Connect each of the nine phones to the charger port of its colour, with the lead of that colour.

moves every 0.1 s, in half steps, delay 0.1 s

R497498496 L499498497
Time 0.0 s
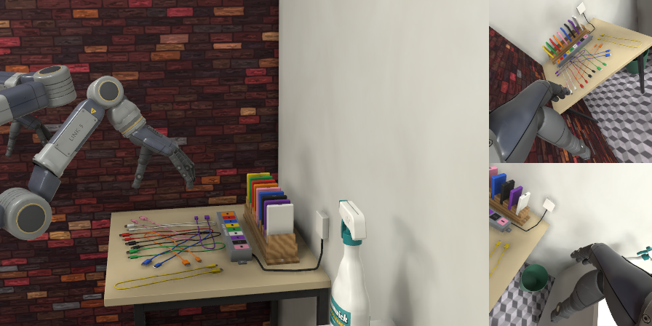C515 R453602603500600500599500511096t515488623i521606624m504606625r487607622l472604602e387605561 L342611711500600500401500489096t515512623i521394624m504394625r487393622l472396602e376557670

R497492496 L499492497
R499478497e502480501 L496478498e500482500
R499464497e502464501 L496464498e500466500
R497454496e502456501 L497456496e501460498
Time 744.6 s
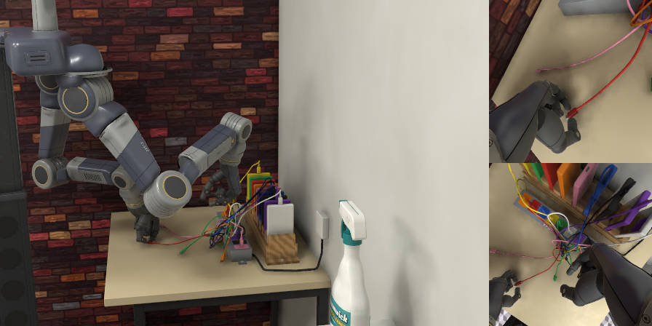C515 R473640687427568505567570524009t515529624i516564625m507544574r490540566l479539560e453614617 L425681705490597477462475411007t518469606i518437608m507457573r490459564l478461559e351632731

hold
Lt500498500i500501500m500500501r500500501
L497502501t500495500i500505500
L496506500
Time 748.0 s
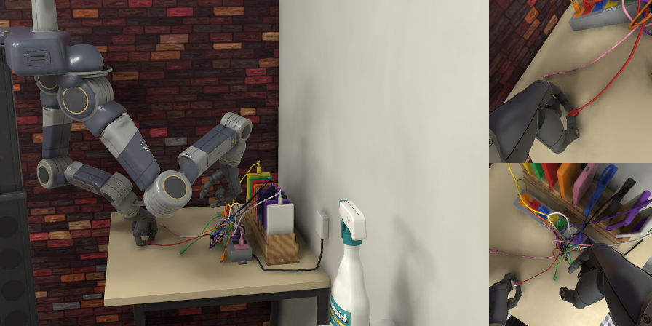C515 R473640687427568505567570524017t515525624i515569625m507544574r490540566l479539560e453614617 L425682706500600499460499408001t518466606i519443607m507456567r490459559l478459554e354632732

Lm500500497
L500500500
L500496500m500499498r499499499l500500499
L500490500
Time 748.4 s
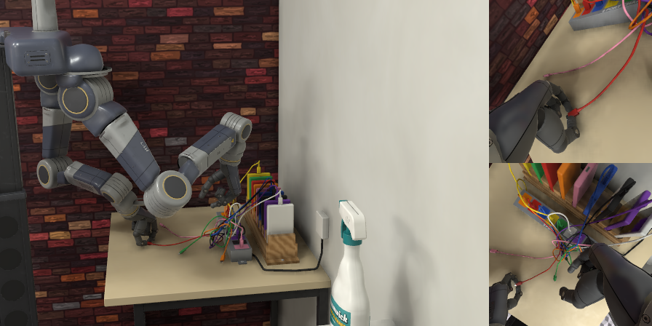C515 R473640687427568505567570524017t515524624i515569625m507544574r490540566l479539560e453614617 L425682706500600499460499408001t518465606i520443608m507456564r490458557l478459552e354632732

L498482499
L497472501
L501462498501498498500
L512454494500496496500
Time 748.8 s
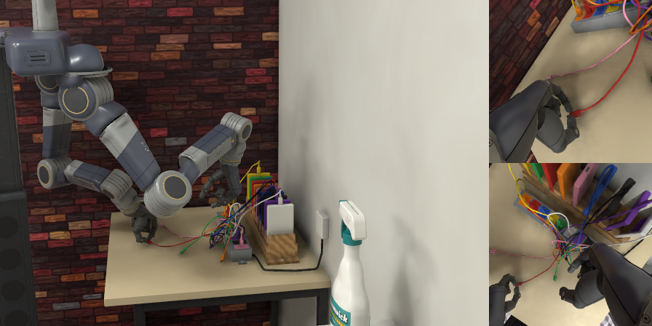C515 R473640687427568505567570524017t515524624i515569625m507544574r490540566l479539560e453614617 L425679706500600499460499408002t518465607i520443608m507455563r490457556l478459551e354633732

R498500499497504501500 L526446488499492488500
R502504492491516505500e511488490 L548440479496480471500
R503500488480528508500e527470484 L568438468491470458500
R500480491464530511500e558440499 L577440464485472453500
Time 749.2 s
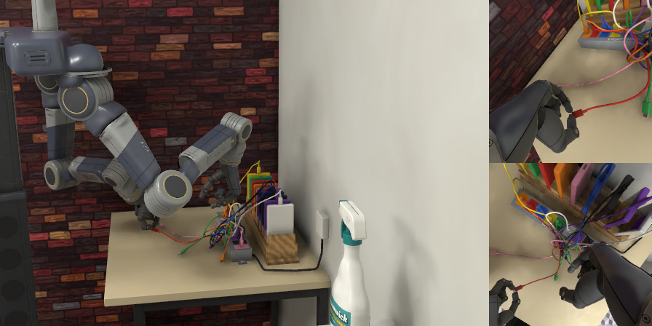C515 R474641687426567506567572519017t515524624i515569625m507544574r490540566l479539560e454613616 L431667703511599498468502405001t518465607i520443608m507455563r490457556l478459551e361633731

R492464498449528513500e581414521 L578442462479478450500
R485462504442522514500e581402543 L578440462471490449500
R480472506443518513500e567406554 L573440464472498451500
R475486506455514512500e546424547 L549450472481496460500
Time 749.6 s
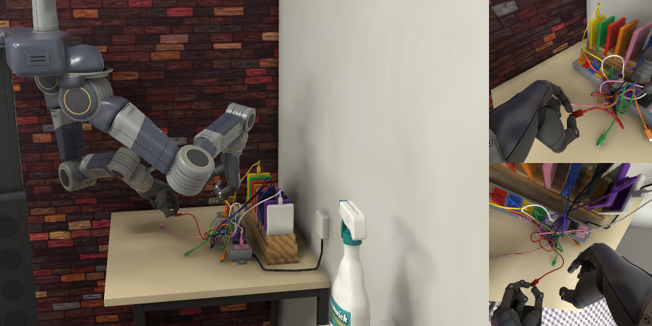C515 R472635685421561500560578480017t515524624i515569625m507544574r490540566l479539560e468597619 L450654694546588488483495402001t518465607i520443608m507455563r490457556l478459551e371633728

R477496502470508508500e527448533 L523466480490494471500
R487500498487504505500e512474517 L507484490497496483500
R495500497
R498500499500500500500
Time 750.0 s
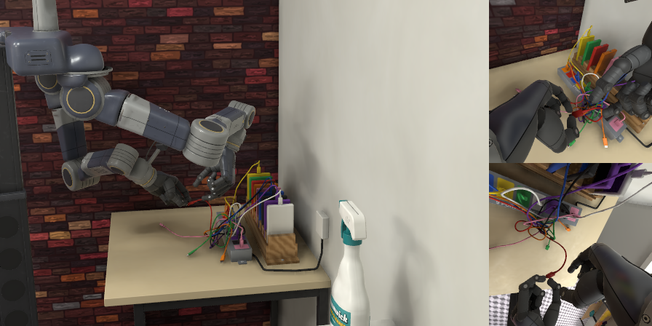C515 R468633686417555492553573457017t515524624i515569625m507544574r490540566l479539560e475585626 L458646690565574482485490402001t518465607i520443608m507455562r490457556l478459551e373632727

L497498501
hold
hold
hold
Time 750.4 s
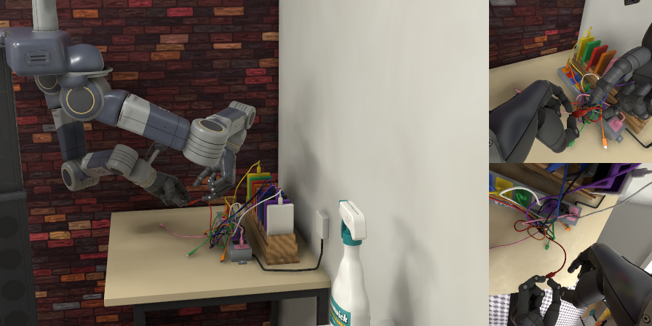C515 R469633686417555492552573457017t515524624i515569625m507544574r490540566l479539560e475585626 L458646690565574482485490402001t518465607i520443608m507455562r490457556l478459551e373632727

R494506495505508507500t500502500i500498500e499500484 L499500502489508504500
R489514490509516513500t501505499i501496499l500500499e497500470 L500500504477514507500
R488518488510520516500t500502500i500498500l500499500e495502464 L497500505472518507500
R488518488510520516500t500505499i500496499r500500499l500500499e493502463 L497500505475518506500
